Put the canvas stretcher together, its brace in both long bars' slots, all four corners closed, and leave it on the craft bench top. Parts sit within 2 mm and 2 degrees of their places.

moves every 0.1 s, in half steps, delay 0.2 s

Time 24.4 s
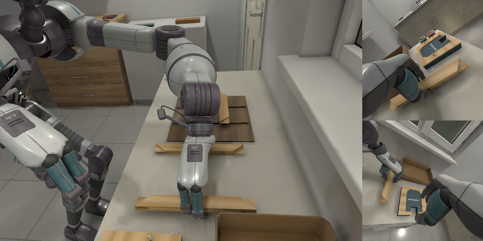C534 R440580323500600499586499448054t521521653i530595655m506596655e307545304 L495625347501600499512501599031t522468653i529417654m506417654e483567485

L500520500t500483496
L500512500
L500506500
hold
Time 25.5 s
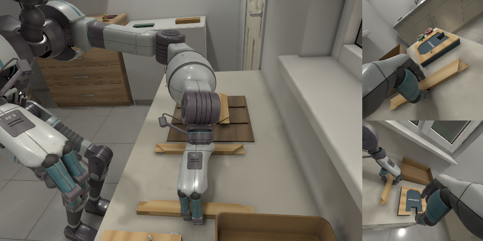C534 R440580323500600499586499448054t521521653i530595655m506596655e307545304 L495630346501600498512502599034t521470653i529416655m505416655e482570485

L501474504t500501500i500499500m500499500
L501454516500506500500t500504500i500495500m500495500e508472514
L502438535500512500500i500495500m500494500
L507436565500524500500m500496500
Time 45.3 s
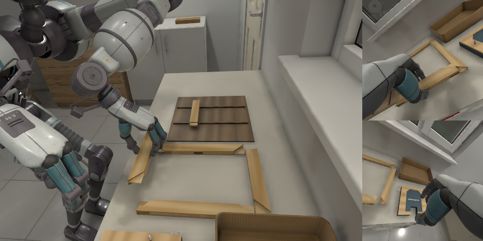C534 R440581323500600499586500448054t521521653i530595655m506596655e308546304 L459616385501600501401501512031t522467653i530417654m505416654e480524485

L496538493
L500526500
L501514502499500498500
hold
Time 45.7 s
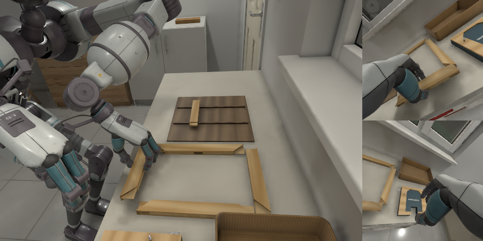C534 R440580323500600499586499448054t521521653i530595655m506596655e308545304 L456623381501600500401501512031t522467653i530417654m505416654e480529480

hold
hold
L500504500
L498508499e499502498
L498516499e498502492
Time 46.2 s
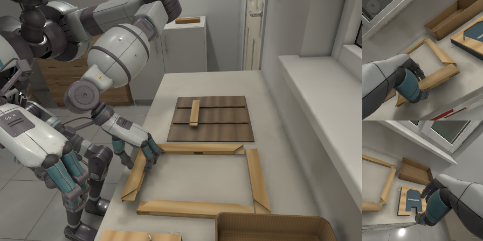C534 R440580323500600499586499448054t521521653i530595655m506596655e307545304 L456624382502600500401502512031t522467653i530417654m505416654e480530480

L498520501
L500524500
L500522500498498501500
L500518500
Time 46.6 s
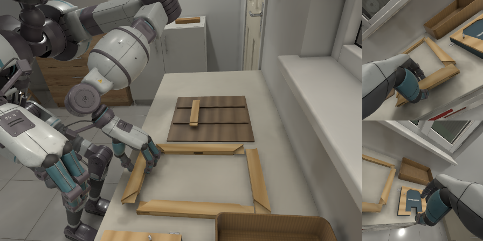C534 R440580323500600499586499448054t521521653i530595655m506596655e307545304 L456628382502600500401502512031t522467653i530417654m505416654e480531478

L501512502
L500504500
hold
hold
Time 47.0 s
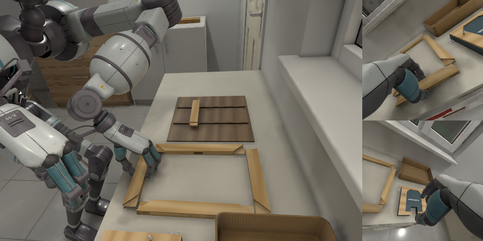C534 R440580323500600499586499448054t521521653i530595655m506596655e307545304 L456631382502600499401502511031t522468653i530417654m505416654e480533478

hold
Lt501492498i500506499m500503499
Lt500499500i500500501m500501500
Lt500501500i500499500m500499500
hold
Lt500501500i500499499m500499500
Lm500499500
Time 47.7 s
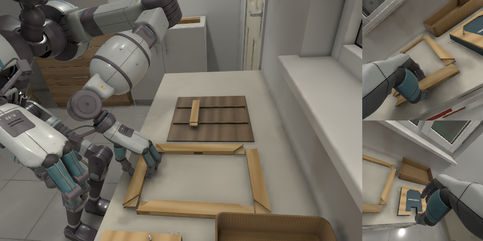C534 R440580323500600499586499448054t521521653i530595655m506596655e307545304 L456631382502600500401502511034t521469653i530415655m505415654e480533478

Lt500504500i500496500m500496500
hold
hold
hold
Li500499500m500499500
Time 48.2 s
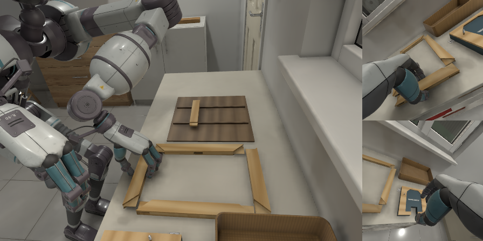C534 R440580323500600499586499448054t521521653i530595655m506596655e307545304 L456631382502600499401502511042t521473653i530411654m505411654e480533478

L502498499
L502490499
L500480500
L505460509e500470515
L513440523e502454533
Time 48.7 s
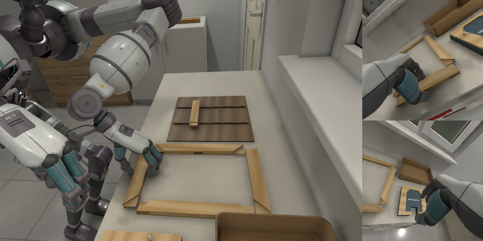C534 R440580323500600499586499448054t521521653i530595655m506596655e307545304 L456629381502600499401502511043t521474653i530410654m505410654e480532479

L528432550t500501500e513452569
L545442580e517456599
L559462605501500502500e522468627
L566484616e518480635
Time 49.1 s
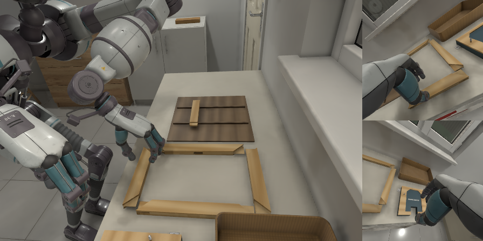C534 R440580323500600499586499448054t521521653i530595655m506596655e307544304 L461617391502600499401502511044t521474653i530410654m505410654e482523491

L569494619e514492642
L569500619e505494641
L570500621502500501500e497500643
L570498621e488498648
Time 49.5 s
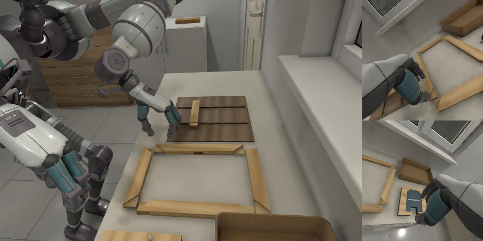C534 R440580323500600499586499449054t521521653i530595655m506596655e307545304 L475614415502600499401502511044t521474653i530410654m505410654e485521520

L570498621e479502646
L568500620e471506640
L566506616e465510634
L563512611e462516622
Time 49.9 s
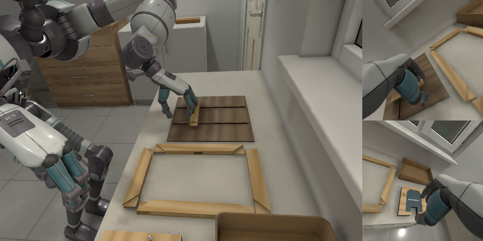C534 R440580323500600499586499449054t521521653i530595655m506596655e307544304 L490614439501600500401501511044t521474653i530410654m505410654e481521550

L550516589e467522598
L536514562e475516564
L521512533e486506531
Le495502512
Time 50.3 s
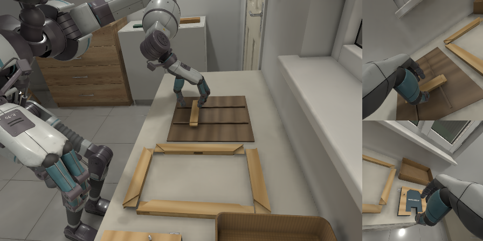C534 R440580323500600499586499449054t521521653i530595655m506596655e307545304 L501617458501600500401501511044t521474653i530410654m505410654e474525571

L500500500500500500500
hold
L500500500
L502504499t500497500i500503500m500503500
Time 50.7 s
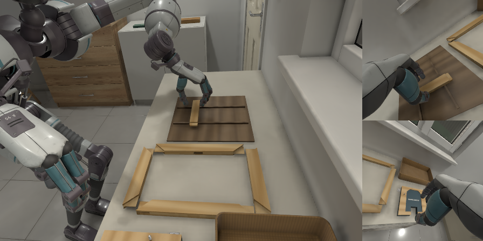C534 R440580323500600499586499448054t521521653i530595655m506596655e307545304 L502617459501600500401501511044t521474653i530410654m505410654e474525573

L502510501t500498500i499501500m500501500
L502518501t501492499i499504499m501502499
L503526503500498500500t500499500i500501500m500501500
L502530501t500497500i500502500
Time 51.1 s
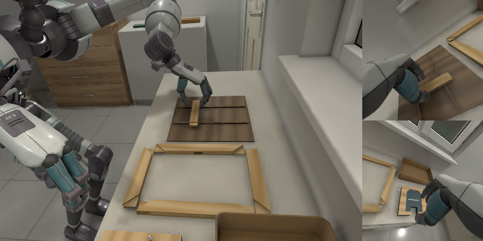C534 R440580323500600499586499448054t521521653i530595655m506596655e307545304 L502619460501600500401501511039t522471653i530412654m506412654e474526573

L501530502t499502501i500499501m500500501e506512492
L500526500t500499500i500501500
L500518500t500502500i500499500
L500512500m500501500
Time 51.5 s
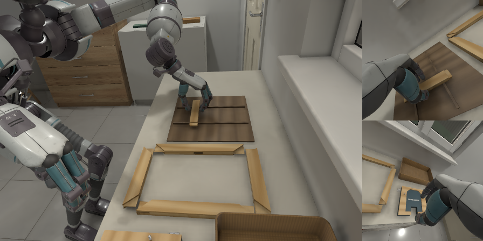C534 R440580323500600499586499448054t521521653i530595655m506596655e307545304 L502625460501600500401501510037t521470653i530413654m506412655e475529572

hold
hold
hold
Lt500498500i500503500m500504500
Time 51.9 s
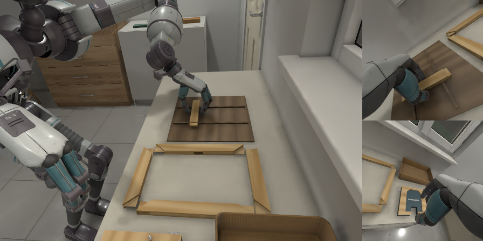C534 R440580323500600499586499448054t521521653i530595655m506596655e307545304 L502627460501600500401501510038t521471653i530413654m506413655e476530571

Lt500496500i500504500m500505500
Li500504500m500505500
Lt500497500i500504500m500505500
Lt500497501i500504501m500505500
Lt500502500i500504500m500501499
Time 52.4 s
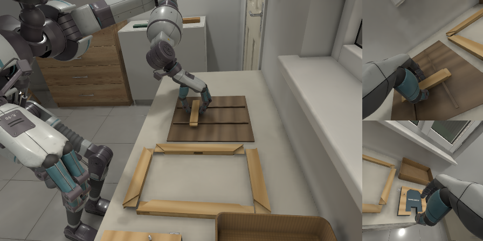C534 R440580323500600499586499448054t521521653i530595655m506596655e307545304 L502627460501600500401501510029t522468653i530417654m506419655e476530571

Li500505500
Lt500496499i500503499m500502499
Lt501487498i500505499m500504500
Lt501481496i500509497m500506499
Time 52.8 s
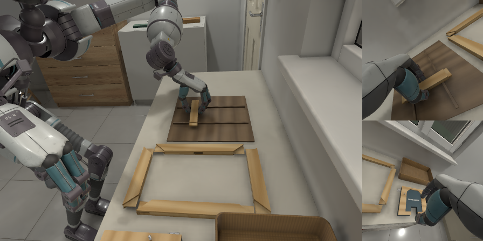C534 R440580323500600499586499448054t521521653i530595655m506596655e307545304 L502627460501600500401501510028t521469653i530421655m506420654e476530571

L500492500t502481495i500511496m500506498
L500482500i500512496m500507497
L502464491
L501446475t501482496e501466481
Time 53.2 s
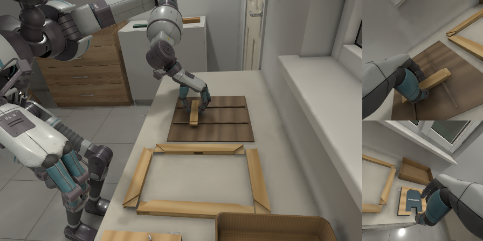C534 R440580323500600499586499448054t521521653i530595655m506596655e307545304 L502625460501600500401501510025t522466653i530421654m505421654e475530572

L498442444e512458450
L496458409e528466412
L496480382e538480384
L497494367e539492367
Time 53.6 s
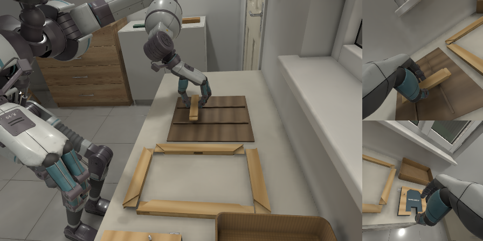C534 R440580323500600499586499448054t521521653i530595655m506596655e307545304 L502615450501600500401501510025t522466653i530421654m505421654e478523563

L496500363e533498360
L496498363e525502361
L494500364e517506361
L496500363e509510366
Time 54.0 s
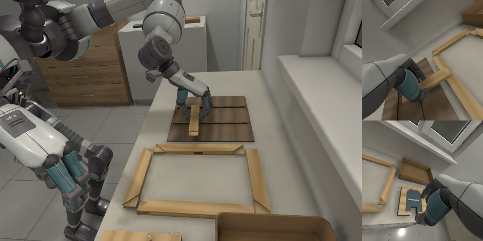C534 R440580323500600499586499448054t521521653i530595655m506596655e308545304 L501614422500600501401500510025t522466653i530421654m505421654e484522534

L496500363e502512368
L496500363e494512370
L496504376498498499500e490516384
L497510392e488524399
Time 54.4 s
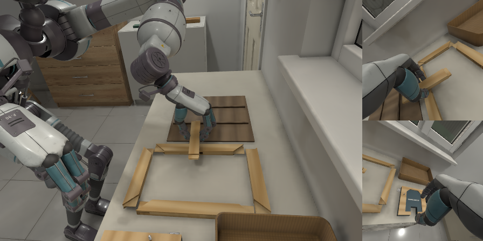C534 R440580323500600499586499448054t521521653i530595655m506596655e308545304 L500615394500600501401500510025t522466653i530421654m505421654e485524507

L500522425e491526430
L500540458e495530456
L502542485e500526479
L501536498e502520491
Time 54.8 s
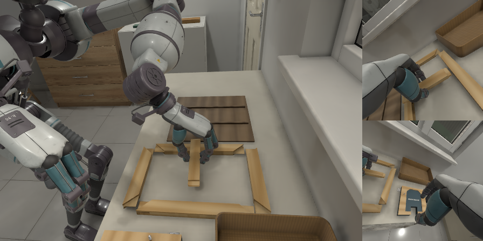C534 R440580323500600499586499448054t521521653i530595655m506596655e307545304 L499619377500600500400500509025t522466653i530421654m505421654e483529490

L502518501
hold
hold
hold
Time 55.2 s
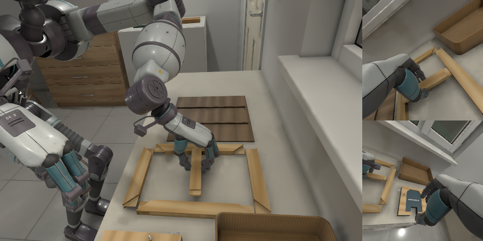C534 R440580323500600499586499448054t521521653i530595655m506596655e307544304 L499624377500600500400501509025t522466653i530421654m505421654e483532489

L500504500502502499500
L500508500502506499500
L499516498
L502520499502504499500
L500524500
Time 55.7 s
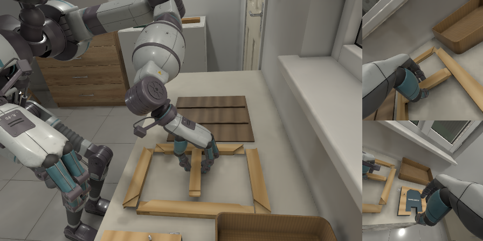C534 R440580323500600499586499448054t521521653i530595655m506596655e307544304 L499625376501600500401501512025t522466653i530421654m505421654e483533489

L500522500
L500518500i499511497m501508497
L500512500
L500506500
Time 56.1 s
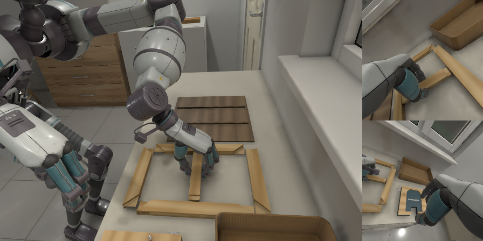C534 R440580323500600499586499448054t521521653i530595655m506596655e307544304 L499630376501600501401501513025t522466653i530421654m505421654e483535488

hold
hold
R514500506 L500502500t500491498i500506499m500504499
R529500514500498500500 Lt501500500i500500501m500501500
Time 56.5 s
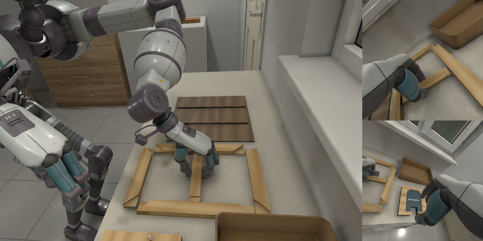C534 R440580323500600499586499448054t521521653i530595655m506596655e307544304 L499630376501600501401501513025t522466653i529421655m506421654e483536488

R558502526500492500500 L500500500t500501500i500499500m500499500
R582502538500490500500 L502498499
R602502548501488502500 L502490499t499500500i500499499m500499500
R612500554500486500500e658586496 L500478500t500501500m500499500e496480501
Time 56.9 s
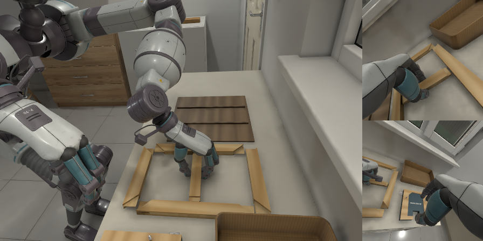C534 R450580328500600499588499452054t521521653i530595655m506596655e322555300 L499630376501600501401501513028t522468654i529419655m506420655e483536488

R615500557500486500500e655570508 L488456502t500504500i500495500m500495500e493468506
R616498559499486498500e652554519 L470440503t500507500i500491500m500491500e495460506
R616500559499486498500 L441436505498498501500t500509500i500489500m500489500e493460504
R615502557499486498500 L415448509t500510500i500489500m500489500e492462500
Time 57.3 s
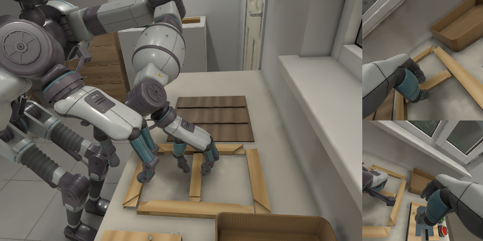C534 R474580339500600500592500461054t521521653i530595655m506596655e354571301 L497622377501600501401501513037t522472654i529414655m506415655e483530489

R615508555499486498500 L393466512t500510500i500489500m500489500e489466491
R615520557499486498500 L383488513501498502500t500511500i500489500m500489500e489482478
R617546556499486498500 L384506510i500492500m500492500e491498471
R619568554499488498500 L398518508501498502500m500495500e490502466
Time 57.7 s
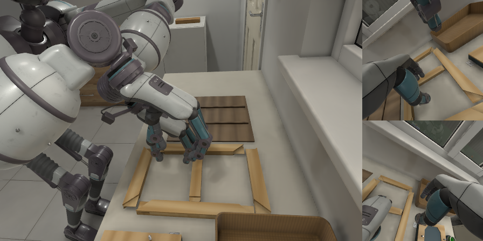C534 R498582351499600500595501470054t521521653i530595655m506596655e381578309 L476615379501600500401501511064t521484654i529400655m506400655e481524488

R617594555499488498500 L421540509e495518470
R617602555499486498500e543530531 L450544507e497522476
R614602553499486496500e570536558 L478536503e500518485
R607604551499488498500e570552567 L490524501
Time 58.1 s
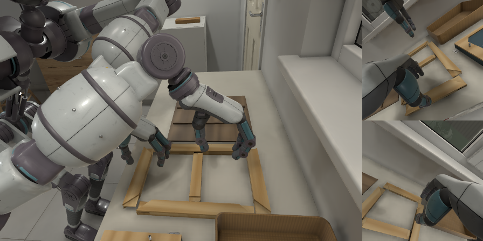C534 R522598363499600500598501480054t521521653i530595655m506596655e399583319 L460621381501600500401501511073t521489654i530396655m506395655e480526482

R589604544501490498500e554554561 L499512498498500501500
R565594528e531538541
R533570513499496496500e511530524 L500500500
R512548505
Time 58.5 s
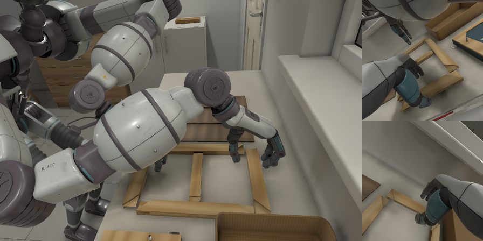C534 R541618372499600500599501487054t521521653i530595655m506596655e411592331 L459624381500600499401500511073t521489654i530396655m506395655e480528481

R501522496
R499510498
hold
hold
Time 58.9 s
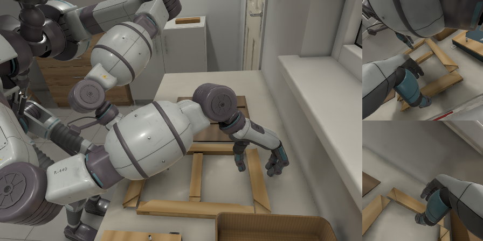C534 R542624373500600499599500488054t521521653i530595655m506596655e411595333 L459624381500600499401500511073t521489654i530396655m506395655e480528481

R498506499 L500504500
R496510501 L501510502502500499500
R496518501 L501518502
R498524501499500498500 L501522502
R500526500 L500522500
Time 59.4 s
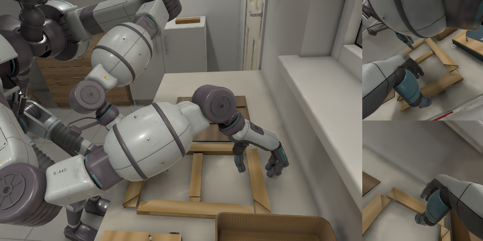C534 R542626373500600499599500488054t521521653i530595655m506596655e411596333 L459625381501600500401501511073t521489654i530396655m506395655e480529480

R498522501 L502520499
R494512500 L506514498
R488506502 L512506498
R480502502 L520500498
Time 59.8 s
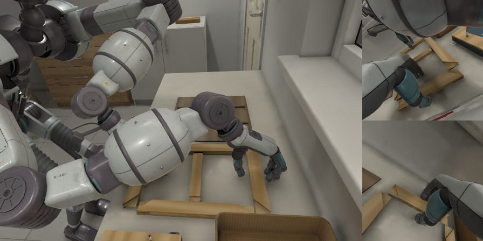C534 R541630373501600499599499488054t521521653i530595655m506596655e409598332 L459630381501600500401501511073t521489654i530396655m506395655e480532480

R474502504 L527500498e503496510
R471502502 L530500497e503496510
R471500502 L529500498e503498510
R478500503 L522500497e502498506
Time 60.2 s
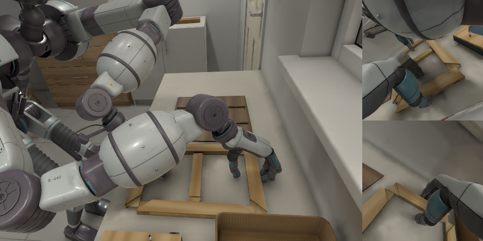C534 R537631373501600499599499488054t521521653i530595655m506596655e406599330 L464630381500600500401500511073t521489654i530396655m506395655e481532481

R486498502 L516500497
hold
hold
hold
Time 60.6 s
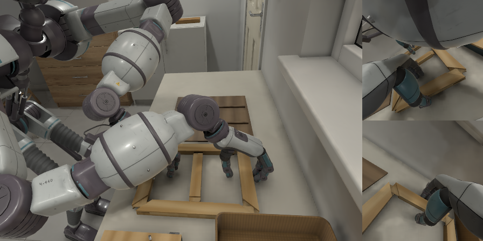C534 R533631374501600499599499488054t521521653i530595655m506596655e403599328 L468630380500600500401500511073t521489654i530396655m506395655e481532482

hold
hold
hold
R506500500 L494500502
R510498499 L490498501
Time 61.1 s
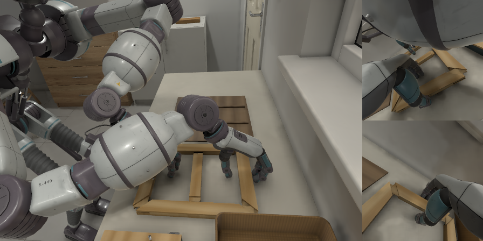C534 R533631374501600499599499488054t521521653i530595655m506596655e403599328 L468630380501600500401501511073t521489654i530396655m506395655e481532482

R512496498 L488496502
R508492500 L492494500
R504484501 L496486499
R500472500 L500474500
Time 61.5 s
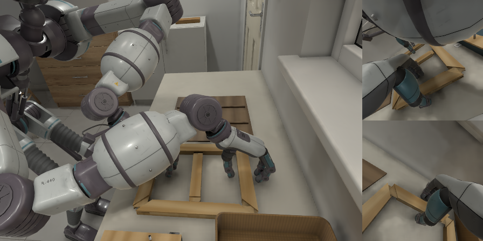C534 R535630373501600499599499488054t521521653i530595655m506596655e405598329 L466629380501600500401501511073t521489654i530396655m506395655e481531482

R489458493 L507458504500504500500
R476450482 L518450511500512500500e505466538
R451460463e460484464 L539460524500528500500e512466567
R425476445e432494449 L560476534500542500500e519476599
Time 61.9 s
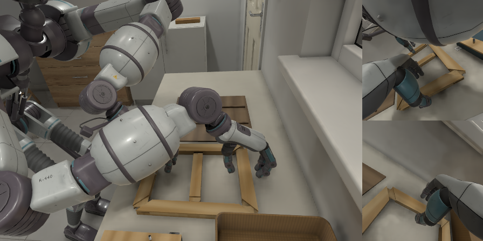C534 R533623372501600499599499488054t521521653i530595655m506596655e404594327 L467622381501600500401501514073t521489654i530396655m506395655e481527486

R402502431499500502500 L582498548501556502500e524496627
R397496422 L597494552499564502500e520498642
R390500420 L601500559499568502500e514504648
R388498421 L600498560498568501500e505506634
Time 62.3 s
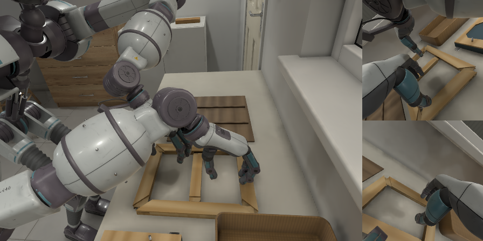C534 R516620359502600498599498488054t521521653i530595655m506596655e386592316 L483619389500600501413500548073t522489654i529396655m506395655e485524508

R391506424 L592504556498564501500e500510611
R405498426501500502500 L587498547498558501500e495498587
R422510444 L565510537498544501500
R447518462 L547518525498530501500
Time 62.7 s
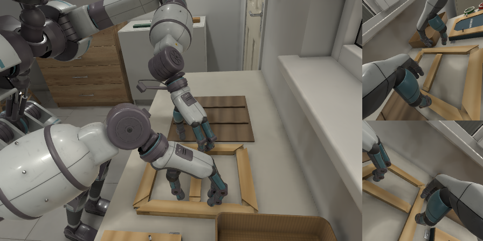C534 R494620344502600498599498488054t521521653i530595655m506596655e361586306 L501619400501600501443500582073t522489654i529396655m506395655e485524531

R473522479 L525522513498516501500
R491522490 L512522505
R499514498 L500514500
R500506500
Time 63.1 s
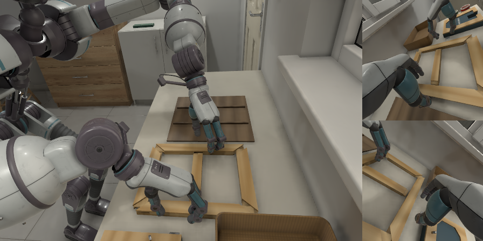C534 R487623338501600498599499488054t521521653i530595655m506596655e352583304 L508623404501600500455501589073t522489654i529396655m506395655e486528535

hold
hold
R500506500 L502506499
R500512500 L503512497
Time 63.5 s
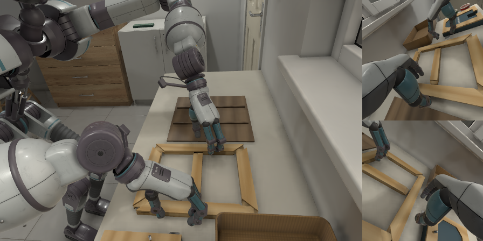C534 R487624338501600498599499488054t521521653i530595655m506596655e352583304 L508623404501600499455501589073t522489654i529396655m506395655e486528535

R500520500498500501500 L503520497
R500524500 L503524497e503508489
R500526500 L502526499
R500522500 L499522498
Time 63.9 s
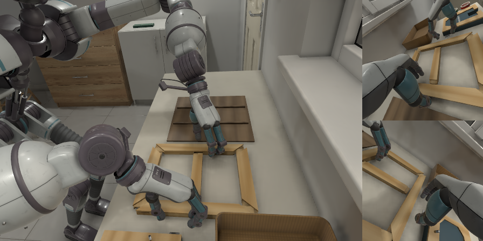C534 R487628338500600498599499488054t521521653i530595655m506596655e352584304 L508627403501600499455501589073t522489654i529396655m506395655e486530534

R500514506 L498514494
R502508514 L498508486
R503502522 L499502477
R502500527 L498500473
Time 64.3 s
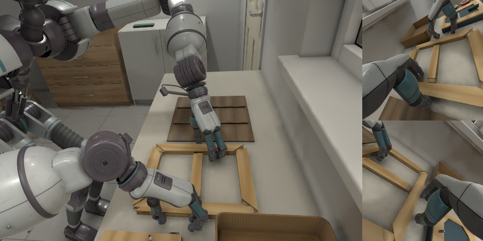C534 R487631339500600498599499488054t521521653i530595655m506596655e352586304 L508630402501600499455501589073t521489654i529396655m506395655e487532532

R503500524 L499500477
R501500516 L500500485
R501500510
hold
